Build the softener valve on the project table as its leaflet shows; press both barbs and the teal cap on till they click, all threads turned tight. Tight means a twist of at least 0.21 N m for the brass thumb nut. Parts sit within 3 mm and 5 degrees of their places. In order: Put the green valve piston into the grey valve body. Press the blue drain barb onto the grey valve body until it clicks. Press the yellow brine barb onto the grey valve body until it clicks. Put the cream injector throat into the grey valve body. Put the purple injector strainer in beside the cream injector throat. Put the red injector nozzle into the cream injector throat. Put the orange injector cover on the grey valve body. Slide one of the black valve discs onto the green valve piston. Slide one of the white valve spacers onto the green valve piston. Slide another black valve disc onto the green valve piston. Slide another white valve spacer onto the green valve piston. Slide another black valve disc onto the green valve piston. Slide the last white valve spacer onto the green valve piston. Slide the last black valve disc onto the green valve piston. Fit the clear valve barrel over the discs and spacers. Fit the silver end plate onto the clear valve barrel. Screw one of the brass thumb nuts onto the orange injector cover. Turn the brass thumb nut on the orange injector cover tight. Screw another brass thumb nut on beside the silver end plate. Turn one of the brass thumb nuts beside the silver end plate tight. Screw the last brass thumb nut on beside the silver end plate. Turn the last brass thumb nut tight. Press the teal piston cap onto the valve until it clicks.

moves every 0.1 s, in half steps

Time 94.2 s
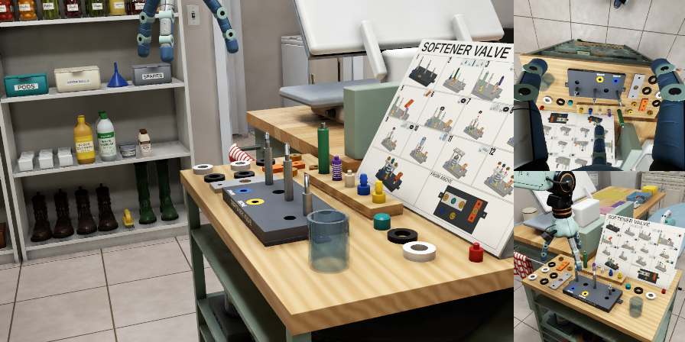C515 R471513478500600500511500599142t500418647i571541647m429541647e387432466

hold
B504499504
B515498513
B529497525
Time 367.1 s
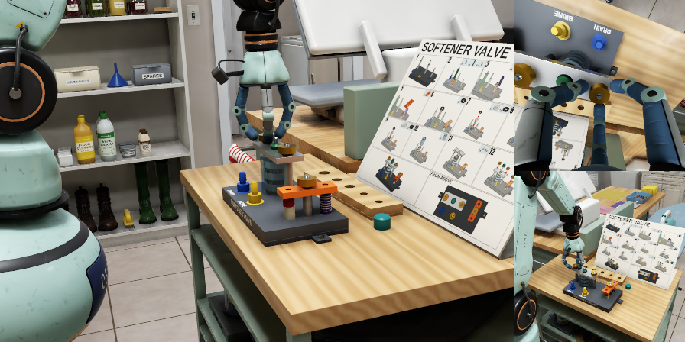C515 R502555514501600500482500598035t500475646i522513646m478513646e446437476

R500500502500384500500
R500500500500380500500
R500500500500390500500
R500500500500432500500
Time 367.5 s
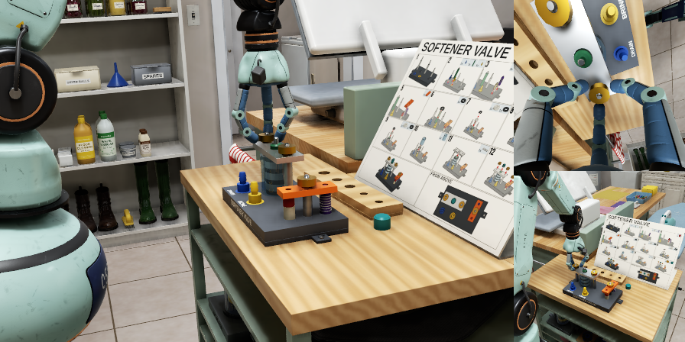C515 R502555514500600500413500549035t500475646i522513646m477513646e447437476

R500500500500476500500
hold
hold
R500500500500504500500t500504500i496498500m505498500
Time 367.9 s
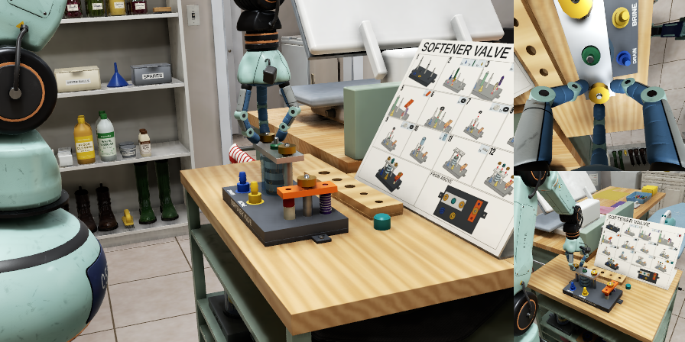C515 R502555514500600500408500540035t500475646i522513646m477513646e447437476

R500500500500506500500t500502500i497498499m503498499
R500500500500508500500t500511496i485491493m515491493
R500500500500514500500t500503501i497498501m503498501
R500500500500524500500t500500501i500500501m500500501
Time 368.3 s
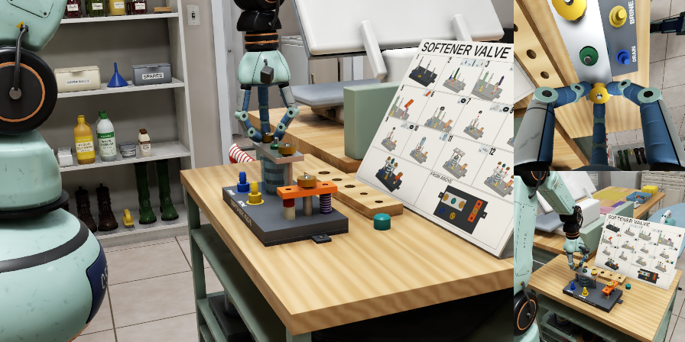C515 R502555514500600500411500546025t500479646i518509645m483510645e447437476

R500500500500538500500t500511495i485493493m514492493
R500502500500568500500t500523487i471485480m528484480
R500500500500594500500t500528482i466482472m533480472
R500498500500606500500t500526484i467483474m532480474
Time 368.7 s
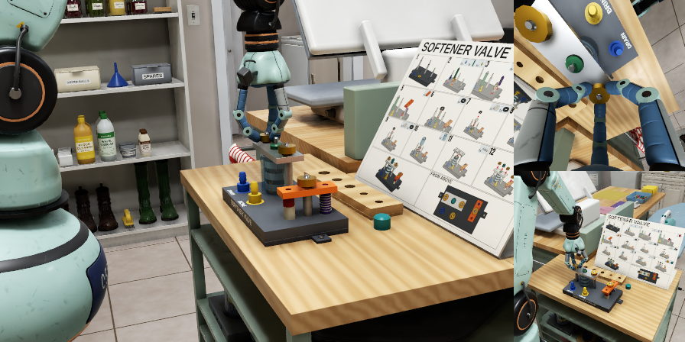C515 R502555514500600500444500583022t500481645i517507645m484510645e447437476

R500498500500606500500
R500498500500606500500i466485475
R500498500500606500500i466486475
R500498500500608500500m531479474
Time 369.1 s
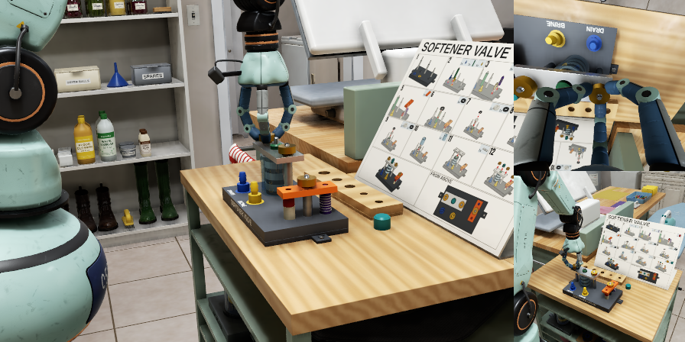C515 R502555514500600500510500599021t500481645i517507644m485511645e447437477

R500498500500610500500
R500498500500606500500
R500498500500608500500
R500498500500608500500i465487474m530478474
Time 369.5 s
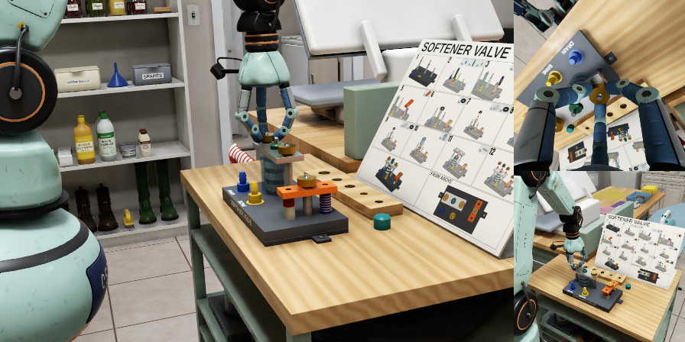C515 R502555514500600500585500552021t500481644i517507644m484511645e447437477

R500498500500606500500
R500498500500584500500
R500498500500562500500
R500498498500554498500
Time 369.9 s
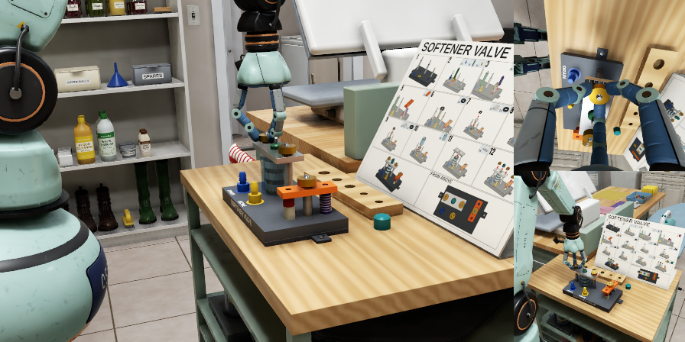C515 R502555514500600500600500496021t500481645i516508644m484510645e447437477

R500498498500550498500
R500498500502550500500
R500498498502550500500
R500498498500550500500
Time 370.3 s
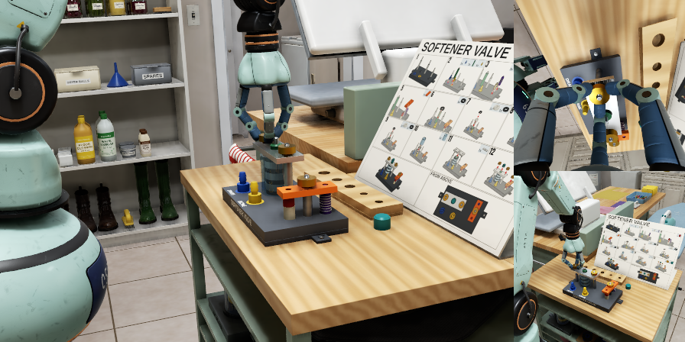C515 R502555514500600500589500454021t500481645i516508644m484510645e447437477

R500498500500550500500
R500498500500550500500i465488475m531478474
R500498498500550500500
R500498500500550500500
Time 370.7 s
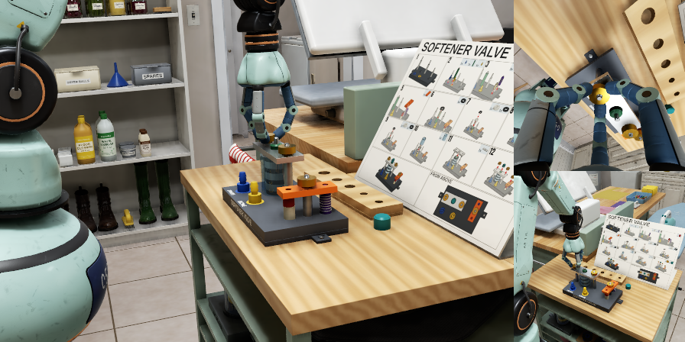C515 R502555514500600500566500425021t500481644i517507644m484511645e447437477

R500498500500550500500
R500498498500538500500t500524486i463490474m529476474
R500498500500524500500
R500498500500518500500i462493474m528473474
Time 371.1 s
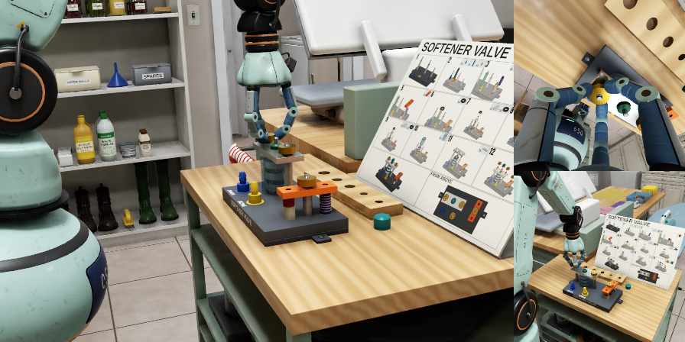C515 R502555514500600500543500410021t500482644i518505644m486513645e447437477

R500498498500518500500
R500498498500518500500
R498498500500518500500i462494474m528472473
R500500500500500500500
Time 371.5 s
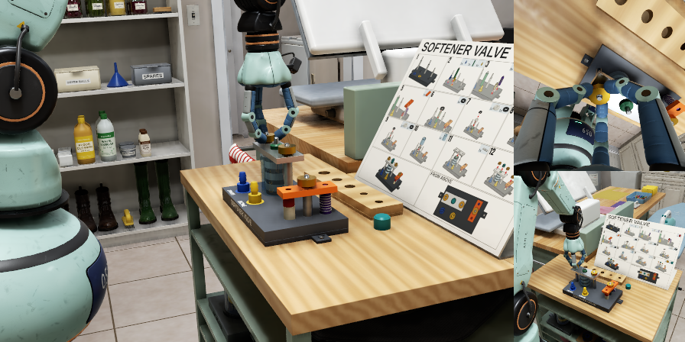C515 R502555514500600500532500405021t500482644i518505644m486513645e447437477

Rt501523487i461495474m527471472
hold
Rt501523487i461495474m527471473
hold
Rt501522488i462495475m527472474
Rt500511495i479497490m515487491
R500500498500500500500t500499500i500500501m501500500
Rt500498500i502501500m498501500
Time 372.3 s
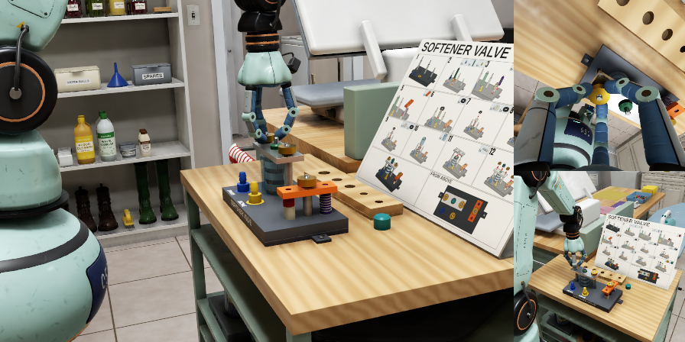C515 R502555514500600500536500407023t500481645i518506645m485513645e447437477

R500500500t500498500i502502500m498501500
R500490500500500500500m498500500
R500476500
R504468494500498500500
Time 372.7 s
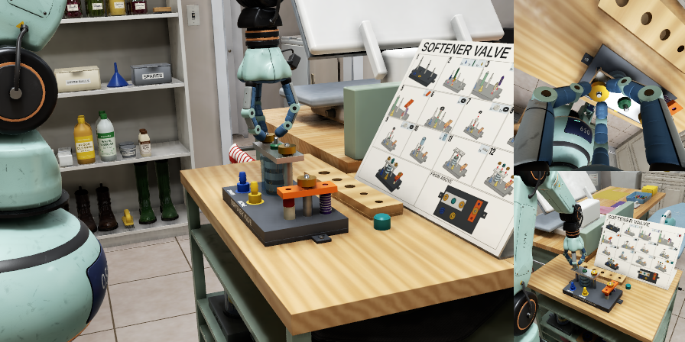C515 R502553514500600500536500407027t500479645i520507645m483514645e446436476

R510468488500494500500t500499500i501502500m498500500
R525476473500486500500t500497501i502504501m496500501
R543490453500478500500t500496501i502505501m496500501
R560500436500470500500t500496501i502504501m496500501
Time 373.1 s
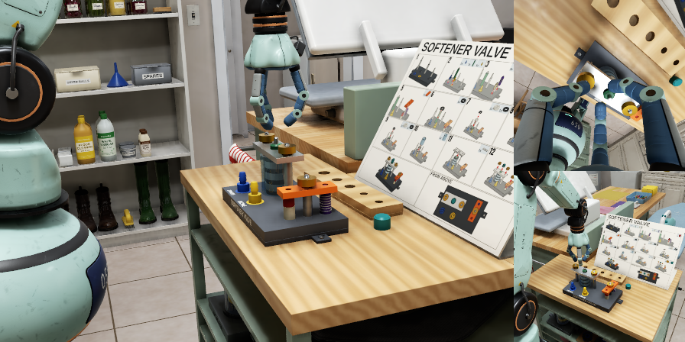C515 R507548508500600500545500411032t500476645i521511645m480514646e445436473

R570502424500464500500
R570506420500462500500t500499501i501501501
R564514426498466500500t500499501
R564528428498464498500
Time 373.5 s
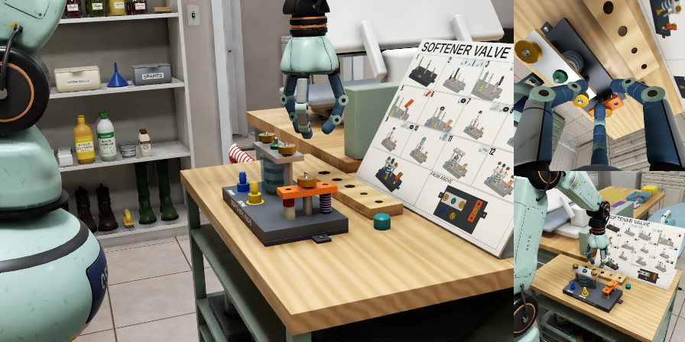C515 R522549491499600500567501426036t500474646i523513646m478514646e453439470

R562544432500462498500
R562558432500460500500
R560562434498460500500
R556562438498466498500
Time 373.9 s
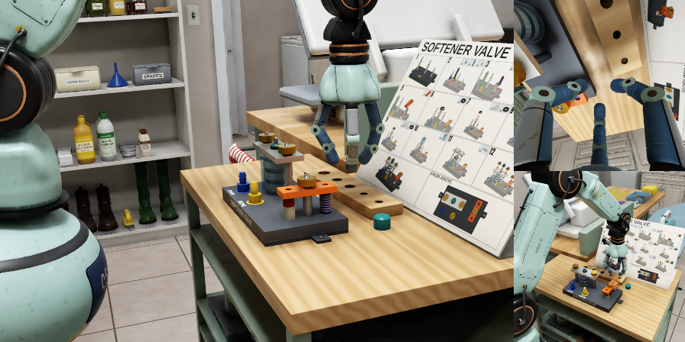C515 R536561476499600500586501449037t500473647i523513647m478514646e467447467

R548562445500472498500
R535552461500482498500
R523538477
R510524488498498498500
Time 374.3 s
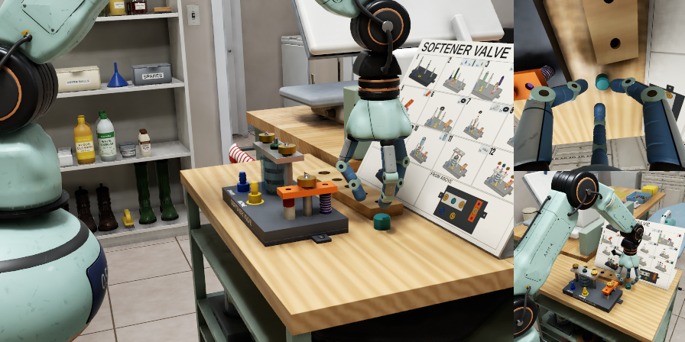C515 R543571468500600500592501461037t500473647i523513647m477514646e477455464

hold
R500502500
hold
hold
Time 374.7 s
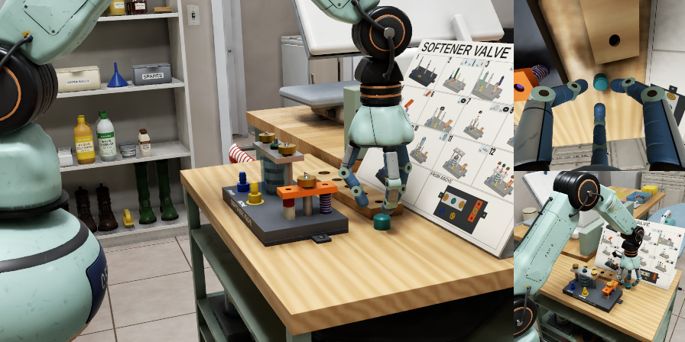C515 R544573467500600500592500461037t500473647i523513647m477514646e477456464

R500508502
R502520502
R502530502502498500500
R502532500
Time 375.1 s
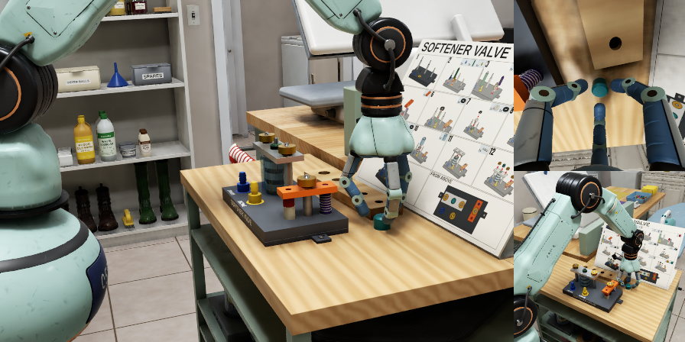C515 R545578467500600500593500462037t500473647i523513647m477514646e479458464

R500522500500500500500
R500508500
hold
hold
Rt500507500i494497500m505496500
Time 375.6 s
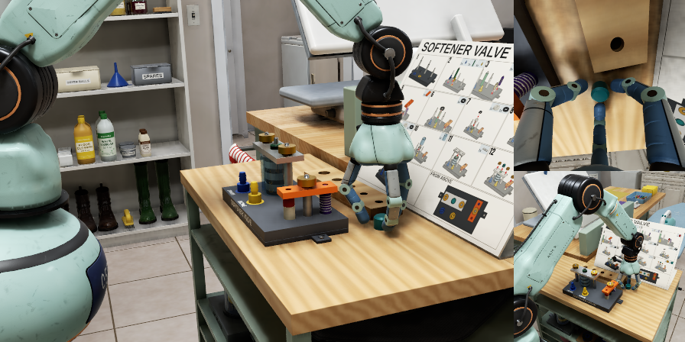C515 R545580467500600500592500462037t500473647i523513647m477514646e481459464

Rt500512500i490494500m510494500
Rt500507500i495497500m505497500
Rt500505498i493496497m506496497
Rt500508495i488493493m511493494
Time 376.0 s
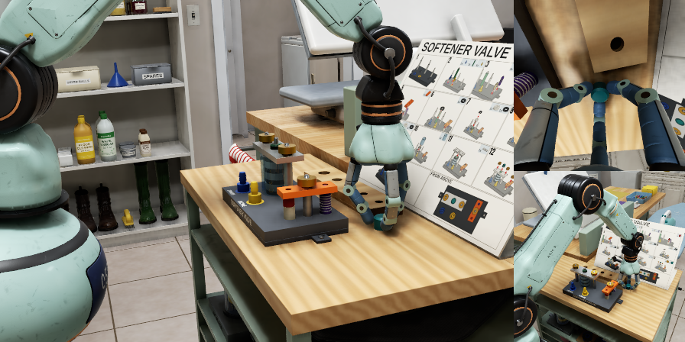C515 R545580467500600500592500462023t500481647i517510647m483510647e481459464

Rt500512493i483490490m516491491
R500498500t500512494i484491491
R500486500
R498468502
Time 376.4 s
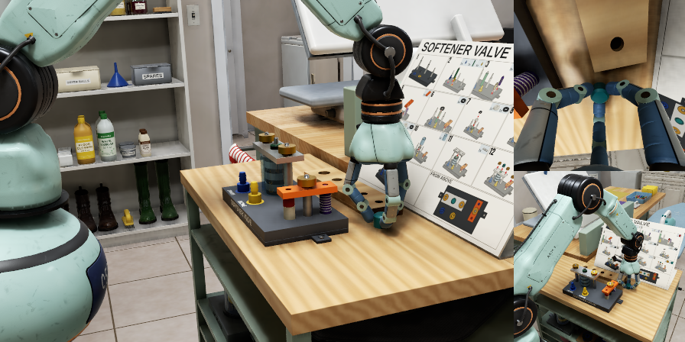C515 R545579467500600500592500462020t500483645i516509646m484509646e480458464

R494444506500498500500t500512495i483491491m516491492
R488428512500492500500m516491491
R471422525500480500500
R457422539500470502500t500513494i482490490m517491491
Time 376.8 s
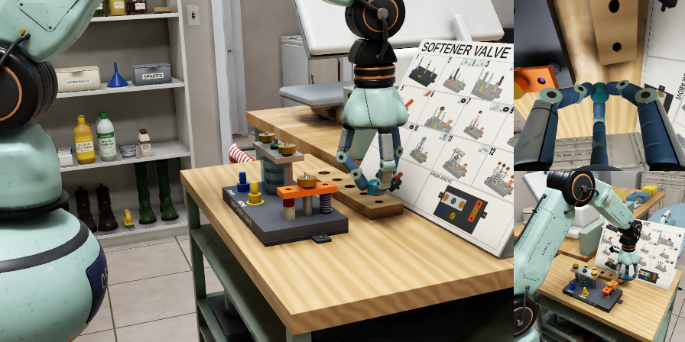C515 R541565470501600500595500469020t500483646i516509646m484509646e472450465

R445426548500466502500
R440434552500466500500
R438438554500466500500
R434444556500464502500
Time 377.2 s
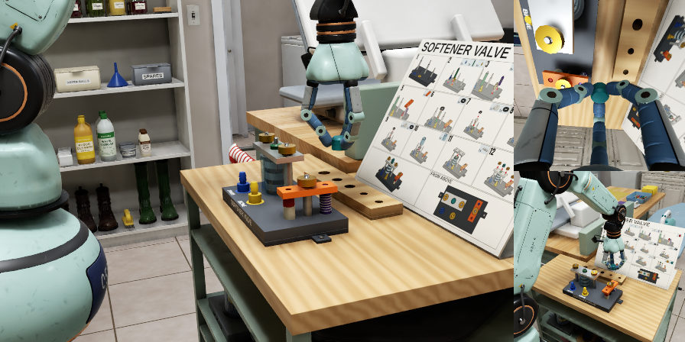C515 R528549481501600500600499494020t500483646i516509646m484509646e456440468

R434456558500466502500
R434468560500468502500
R434482558500470502500
R438494554502474502500
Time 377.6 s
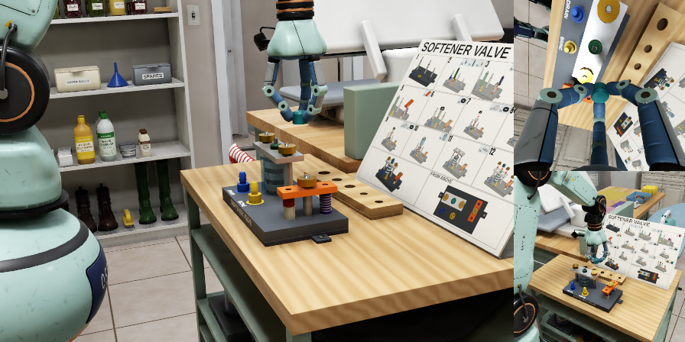C515 R514542494501600499598499519020t500483646i516509646m484509646e444435469

R451506543502480502500
R467516529500488502500
R486526516500494500500
R496530506502496500500
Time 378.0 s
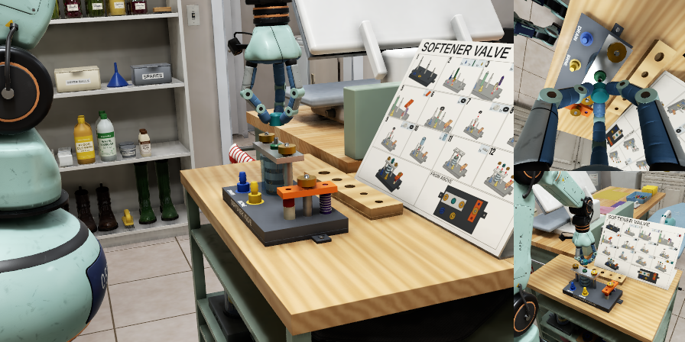C515 R506545501500600500596500529020t500483646i516509646m484509646e442434470

R498522500
R498510498
R500504500
hold
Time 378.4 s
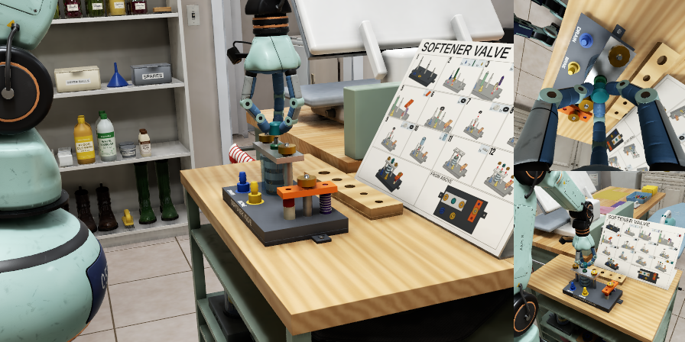C515 R506548501500600500595500530020t500483646i516509646m484509646e443434471

hold
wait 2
R498502500
R498504502498500498500
R498506502
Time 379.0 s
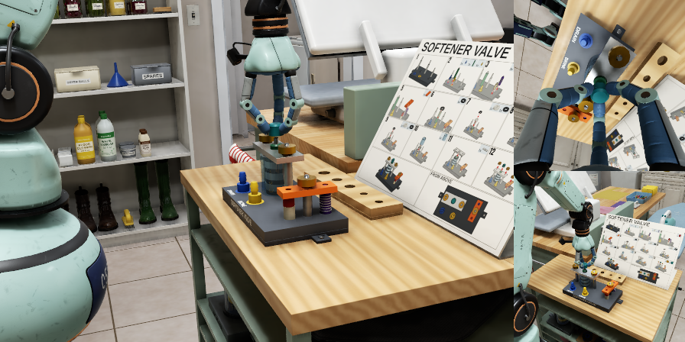C515 R506548501500600500595500530020t500483646i516509646m484509646e443434471

R498508500
R500510500
R500508500
R500508500
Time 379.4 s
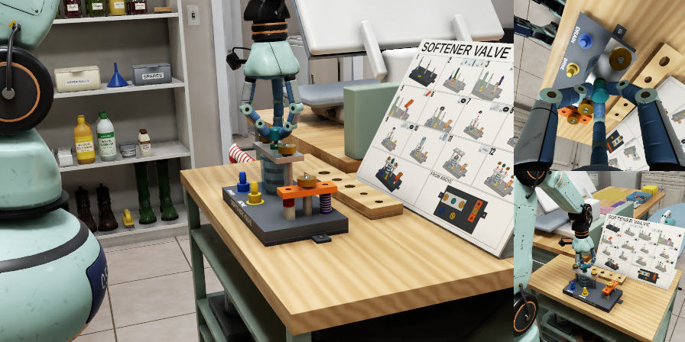C515 R505550501501600500595499530020t500483646i516509646m484509646e444435471

R500508500
R500510500
R500510500
R500510500
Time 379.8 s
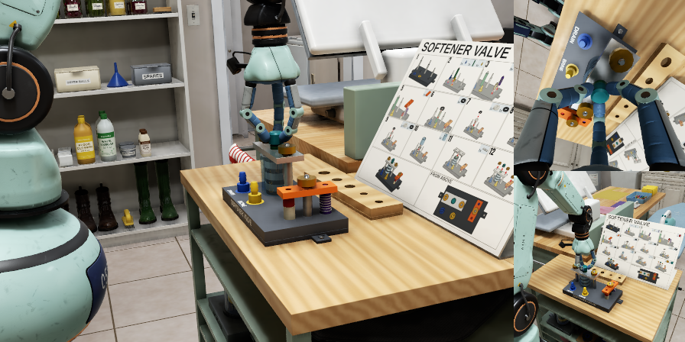C515 R506552501501600500595499530020t500483646i516509646m484509646e445435472

R500510500
R500498500
R500498500
hold
